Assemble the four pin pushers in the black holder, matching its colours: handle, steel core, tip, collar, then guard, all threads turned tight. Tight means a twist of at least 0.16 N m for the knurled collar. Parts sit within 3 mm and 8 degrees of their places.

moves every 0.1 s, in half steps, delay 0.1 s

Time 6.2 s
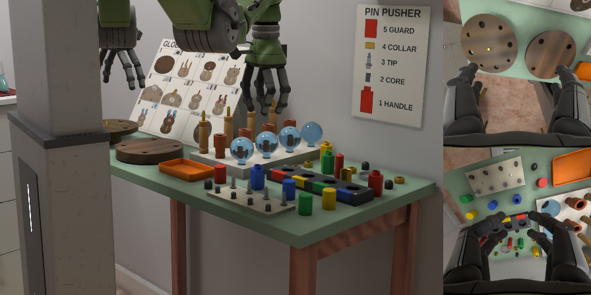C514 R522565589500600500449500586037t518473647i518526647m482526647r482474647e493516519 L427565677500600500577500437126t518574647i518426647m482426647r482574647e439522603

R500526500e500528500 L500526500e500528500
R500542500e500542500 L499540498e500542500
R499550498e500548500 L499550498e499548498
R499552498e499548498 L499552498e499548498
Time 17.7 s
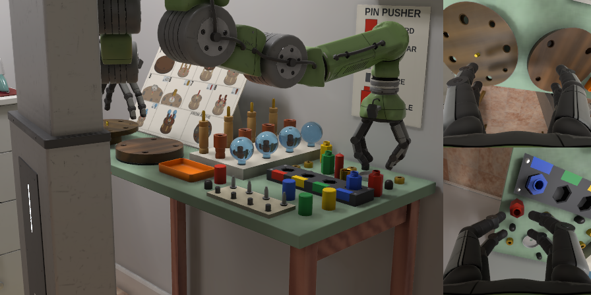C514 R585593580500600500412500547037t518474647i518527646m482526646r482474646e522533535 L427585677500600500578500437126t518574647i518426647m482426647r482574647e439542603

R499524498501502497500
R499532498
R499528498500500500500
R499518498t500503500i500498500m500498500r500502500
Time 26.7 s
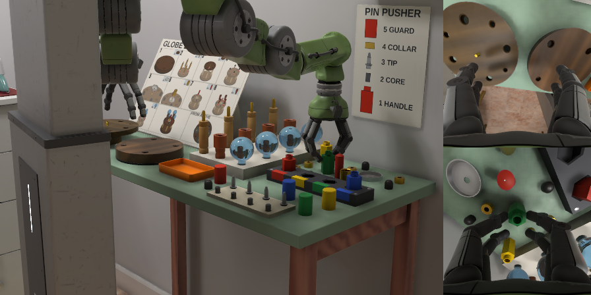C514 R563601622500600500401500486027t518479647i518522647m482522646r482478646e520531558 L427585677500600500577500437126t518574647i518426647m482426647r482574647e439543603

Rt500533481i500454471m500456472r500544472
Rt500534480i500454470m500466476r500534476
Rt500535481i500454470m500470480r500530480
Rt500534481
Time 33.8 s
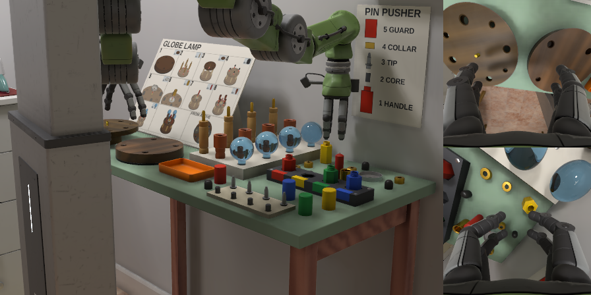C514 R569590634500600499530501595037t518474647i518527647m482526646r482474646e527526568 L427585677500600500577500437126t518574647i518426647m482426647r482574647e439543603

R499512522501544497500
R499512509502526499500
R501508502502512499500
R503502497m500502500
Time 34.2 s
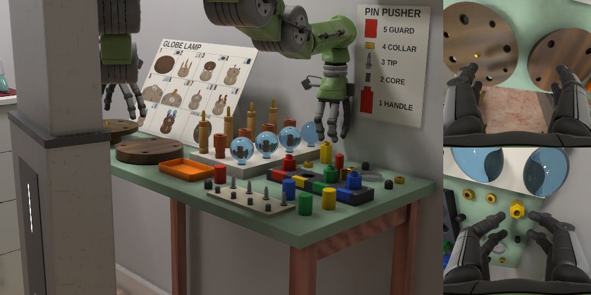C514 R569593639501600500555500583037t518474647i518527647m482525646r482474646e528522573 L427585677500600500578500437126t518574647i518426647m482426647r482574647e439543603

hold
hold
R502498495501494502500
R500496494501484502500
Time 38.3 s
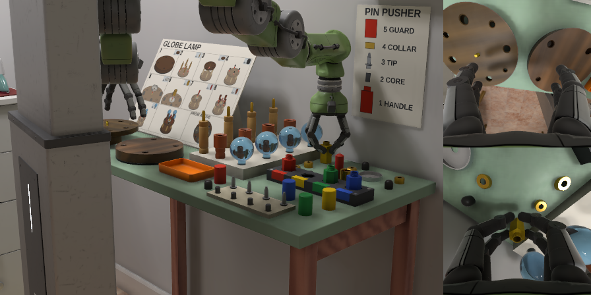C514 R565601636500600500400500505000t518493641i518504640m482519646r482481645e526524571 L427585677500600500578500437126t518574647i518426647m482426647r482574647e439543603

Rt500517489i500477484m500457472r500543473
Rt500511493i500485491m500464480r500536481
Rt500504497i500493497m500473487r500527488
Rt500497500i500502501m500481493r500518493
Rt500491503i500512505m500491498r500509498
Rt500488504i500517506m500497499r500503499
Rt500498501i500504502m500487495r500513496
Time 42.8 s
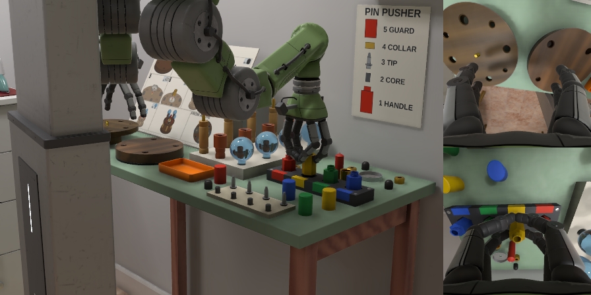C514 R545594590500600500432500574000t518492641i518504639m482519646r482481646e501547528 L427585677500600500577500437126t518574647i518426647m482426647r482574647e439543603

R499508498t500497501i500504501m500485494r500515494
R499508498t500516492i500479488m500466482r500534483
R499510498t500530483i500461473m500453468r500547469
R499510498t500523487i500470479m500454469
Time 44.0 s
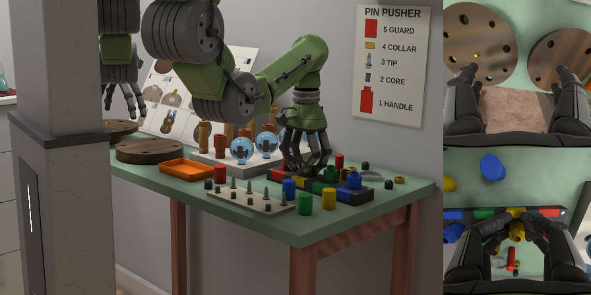C514 R545600590500600500432500574016t518483644i518515644m482519646r482479646e501549528 L427585677500600500577500437126t518574647i518426647m482426647r482574647e439543603

Rt500528484i500463474m500454469r500547469
Rt500517490i500477484m500456471r500545471
Rt500510495i500486492m500463479r500538479
Rt500504498i500494498m500470486r500530486
Rt500497501i500502502m500479492r500522492
Rt500491503i500511505m500488496r500512496
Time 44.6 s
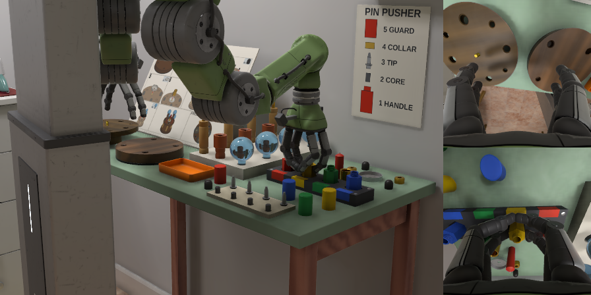C514 R545600590500600500432500574000t518492640i518503638m482518645r482481645e501549528 L427585677500600500577500437126t518574647i518426647m482426647r482574647e439543603

Rt500486505i500519507m500498500r500503500
Rt500499501i500502501m500483494r500517494
Rt500518492i500477487m500465482r500535482
Rt500530483i500461473m500454469r500547469
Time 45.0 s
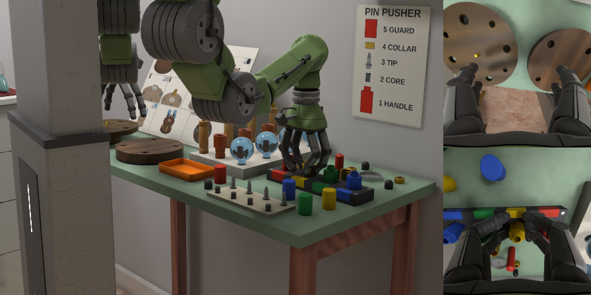C514 R545600590500600500432500574018t518482644i518516644m482519646r482480646e501549528 L427585677500600500577500437126t518574647i518426647m482426647r482574647e439543603

Rt500522487i500471479
Rt500513492i500482488m500460475r500541475
Rt500507496i500490495m500467483r500534483
Rt500500499i500498500m500475489r500525489
Rt500494503i500507504m500484495r500516495
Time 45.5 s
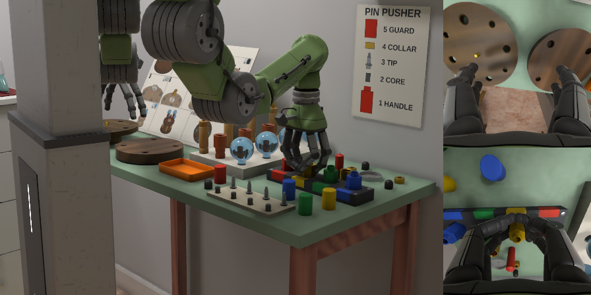C514 R545600590500600500432500574000t518492640i518503638m482518646r482481646e501549528 L427585677500600500577500437126t518574647i518426647m482426647r482574647e439543603

Rt500488505i500516507m500494499r500506499
Rt500491504i500514506m500493498r500507498
Rt500509496i500490494m500474488r500527488
Rt500526486i500467478m500458474r500543474
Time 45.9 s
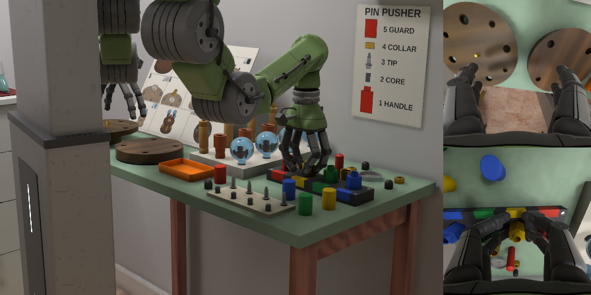C514 R545600590500600500432500574018t518482644i518516644m482519646r482480646e501549528 L427585677500600500577500437126t518574647i518426647m482426647r482574647e439543603

Rt500527484i500464474m500454469r500547469
Rt500516490i500478485m500456471r500544471
Rt500509495i500486493m500463479r500537480
Rt500503498i500495498m500471486r500529486
Rt500497501i500503502m500480492r500520492
Rt500490504i500512506m500489497r500511497
Rt500486505i500519507m500497499r500503499
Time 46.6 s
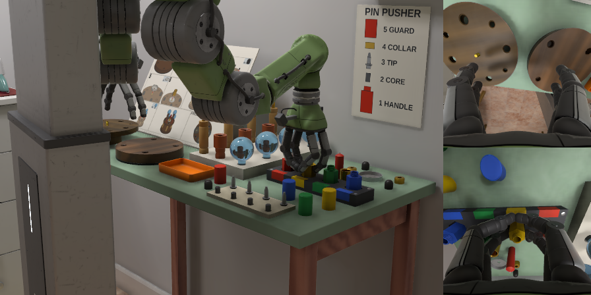C514 R545600590500600500432500574000t518491640i518504638m482518646r482480646e501549528 L427585677500600500577500437126t518574647i518426647m482426647r482574647e439543603

Rt500499501i500502501m500483494r500517494
Rt500518491i500476486m500465481r500535482
Rt500528485i500464477m500457473r500544473
R499500498500496500500t500514493i500480488m500466481r500535482
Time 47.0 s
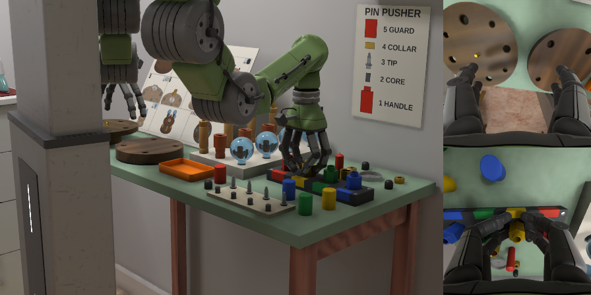C514 R545600590500600500432500574003t518489641i518508640m482518646r482480646e501549528 L427585677500600500577500437126t518574647i518426647m482426647r482574647e439543603

R501498496500494500500t500494503i500506504m500487495r500514495
Rt500480506i500524509m500506501r500496501
R499498498t500478506i500527509m500509501r500492501
Rt500485503i500520505m500509501r500492501
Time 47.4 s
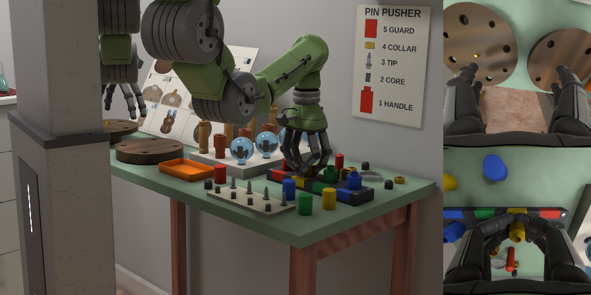C514 R545600590500600500430500572008t518485643i518509642m482520646r482480646e501549528 L427585677500600500577500437126t518574647i518426647m482426647r482574647e439543603

Rt500495501
R499490498500502500500i500502500m500502500r500498500
R497480499500504500500t500501500
R499472496500506500500i500499500m500499500r500501500
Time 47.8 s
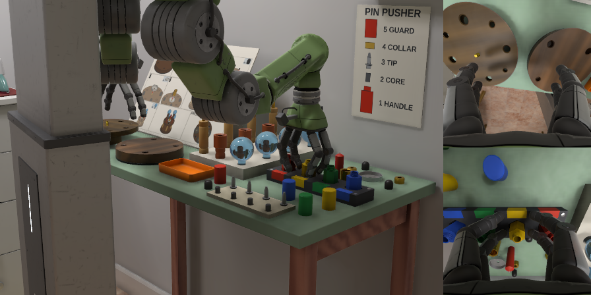C514 R545600590500600500431500572042t518471646i518529647m482528647r482473647e501549528 L427585677500600500577500437126t518574647i518426647m482426647r482574647e439543603

R496468489500508500500i500498500m500498500r500502500
R489474468500518500500t500506500i500493500m500492500r500505500
R478486444500530500500t500510500i500490500m500495500r500505500
R468496420500548500500t500509501i500495500m500495500r500505500
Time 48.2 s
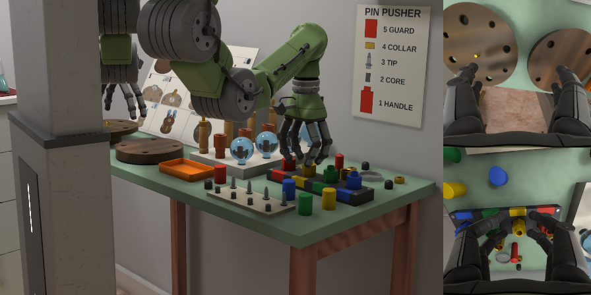C514 R544594587500600500437500578037t518473646i518526647m482525647r482475647e500547526 L427585677500600500578500437126t518574647i518426647m482426647r482574647e439543603

R463500401500566500500t500504500i500495500m500495500r500505500
R458506392499578503500t500502499i500496499m500496499r500504499
R455512391499582503500t500511496i500482494m500483494r500517494
R456520393498578501500t500501500i500498499m500498499r500502499
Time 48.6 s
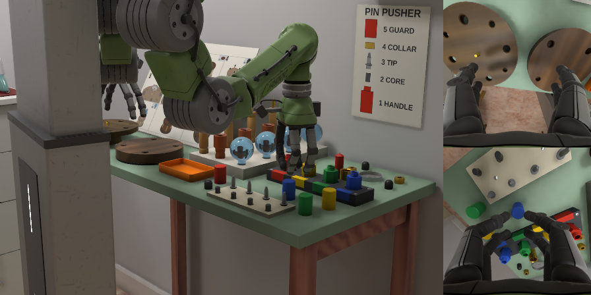C514 R536593567500600501478499598021t518481646i518519647m482519646r482481646e488549510 L427585677500600500578500437126t518574647i518426647m482426647r482574647e439543603

R459528400498570501500t500507498i500489496m500489496r500511496
R467538425498554501500t500495502i500508503m500507503r500494503
R478544455498536501500
R489540476498520501500r500493503
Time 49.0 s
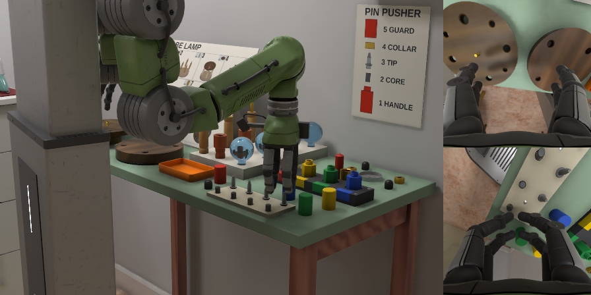C514 R528599547500600501529499596006t518487645i518509644m482510643r482490643e471550496 L427585676500600500578500437126t518574647i518426647m482426647r482574647e439543603

R497530492
R500516500
hold
R499500498
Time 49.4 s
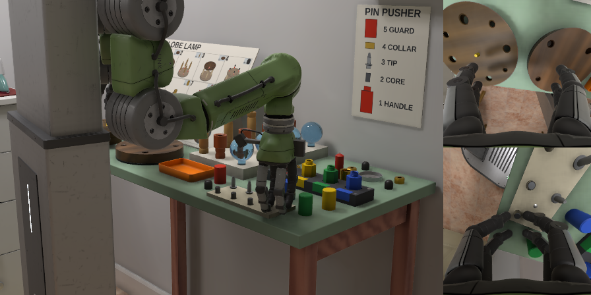C514 R526606544500600500538500593019t518483646i518517647m482517646r482483646e468551494 L427585677500600500578500437126t518574647i518426647m482426647r482574647e439543603

hold
hold
hold
R502500499
R503502501
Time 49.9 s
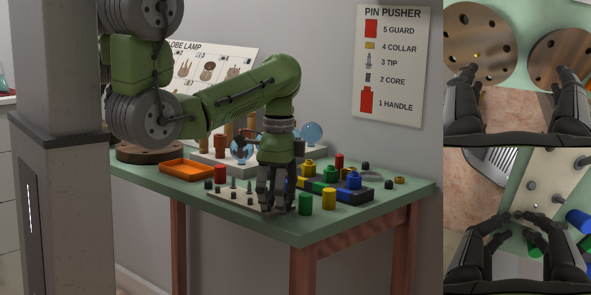C514 R526606544500600500538500593019t518483646i518518647m482517646r482483646e468551494 L427585677500600500577500437126t518574647i518426647m482426647r482574647e439543603

hold
hold
hold
R499502498t500504500i500495500m500496500r500504500
hold
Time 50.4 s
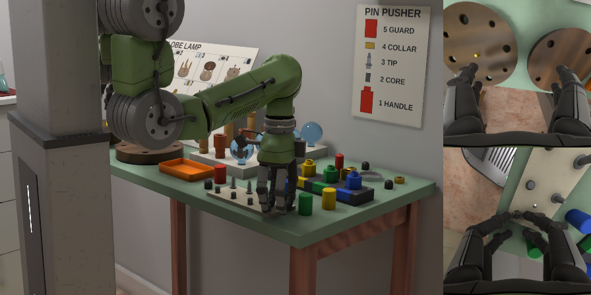C514 R526606544500600500538500593019t518483646i518517647m482517646r482483646e469551494 L427585677500600500577500437126t518574647i518426647m482426647r482574647e439543603

Rt500505500i500495500m500495500r500505500
Rt500504500i500495500m500495500r500505500
Rt500504500i500495500m500495500r500505500
Rt500499500i500499500m500495500r500505500
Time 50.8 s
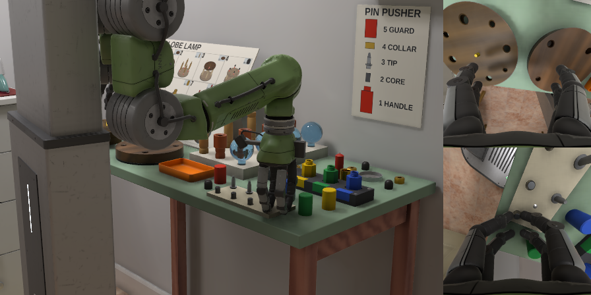C514 R526606544500600500538500593009t518488647i518513647m482511646r482489647e468551494 L427585677500600500578500437126t518574647i518426647m482426647r482574647e439543603

Rt500499500i500500499m500495500r500505500
Rm500495500r500505500
Rt500504499i500495499m500498499r500502499
Rt500507497i500489496m500493496r500507496
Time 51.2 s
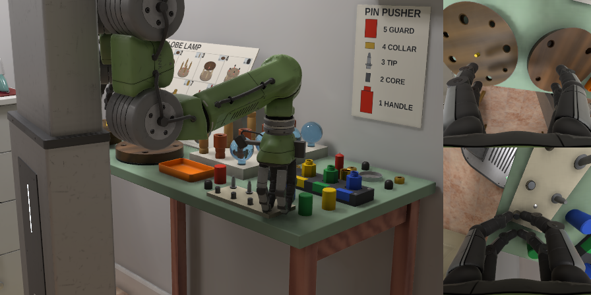C514 R526606544500600500538500593010t518487647i518513647m482507647r482493647e468551494 L427585677500600500577500437126t518574647i518426647m482426647r482574647e439543603

Rt500510496i500485494m500489494r500511494
R500492500t500510496m500489494r500511494
R503482501i500486494
R512468504500498500500
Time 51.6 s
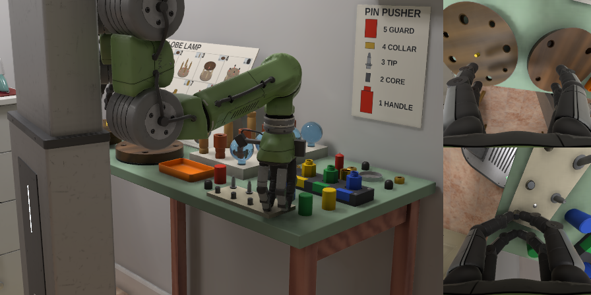C514 R526605544500600500538500593006t518489646i518511646m482506645r482494645e469551494 L427585677500600500577500437126t518574647i518426647m482426647r482574647e439543603

R525458512500496500500
R547458526500492500500
R570462535500490500500
R582468541500486500500
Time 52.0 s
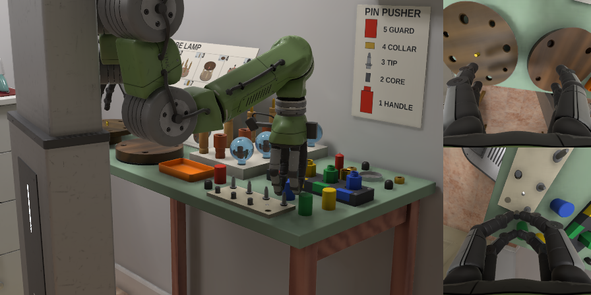C514 R534597548500600500533500594006t518489646i518511646m482506645r482494645e474551500 L427585676500600500577500437126t518574647i518426647m482426647r482574647e439543603

R586476546500484500500
R589480547500486500500
R585482544502486499500e577486556
R585482544501486497500e575482552
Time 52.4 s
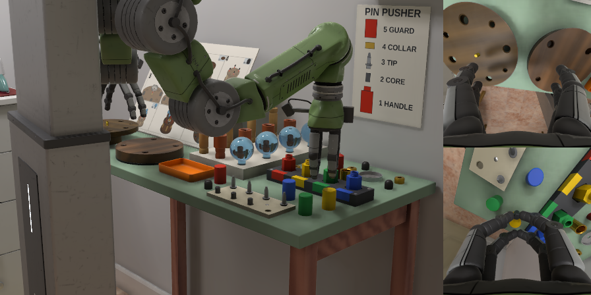C514 R553592558499600500523501597006t518489646i518511646m482506645r482494645e491550514 L427585677500600500577500437126t518574647i518426647m482426647r482574647e439543603

R583486543501486497500
R570492535501490497500
R554498528501494497500
R534506518502496499500
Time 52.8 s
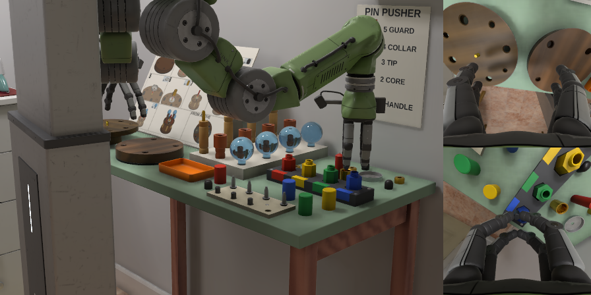C514 R570589567500600500514500599006t518489646i518511646m482506645r482494645e508547525 L427585677500600500577500437126t518574647i518426647m482426647r482574647e439542603

R518508509
hold
R499500498499498498500
hold
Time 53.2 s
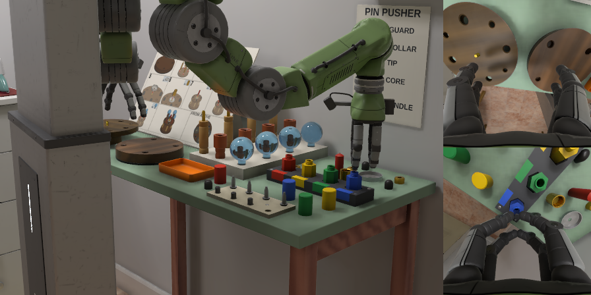C514 R574591569500600500513500599006t518489646i518511646m482506645r482494645e512546528 L427585677500600500577500437126t518574647i518426647m482426647r482574647e439542603

hold
hold
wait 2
R497500497
hold
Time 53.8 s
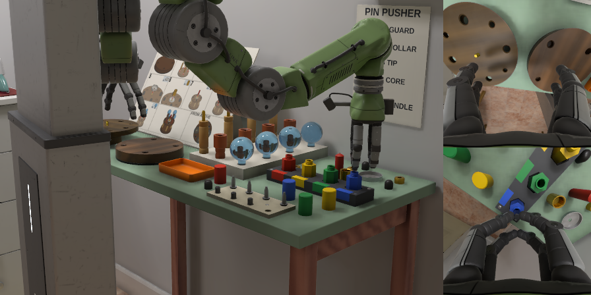C514 R574591569500600500512500599006t518489646i518511646m482506645r482494645e512546528 L427585677500600500577500437126t518574647i518426647m482426647r482574647e439542603

hold
hold
hold
R499502498
R499504498
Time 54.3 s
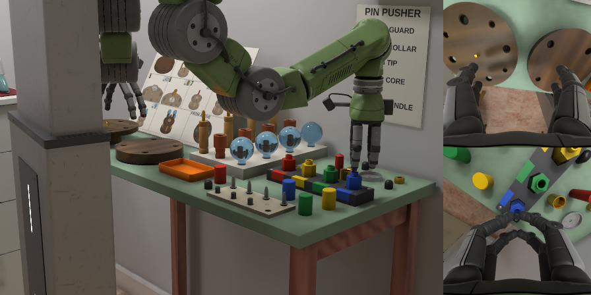C514 R574591569500600500512500599006t518489646i518511646m482506645r482494645e512546527 L427585677500600500577500437126t518574647i518426647m482426647r482574647e439542603

R499504498
R499506498
R499506498
R497506499
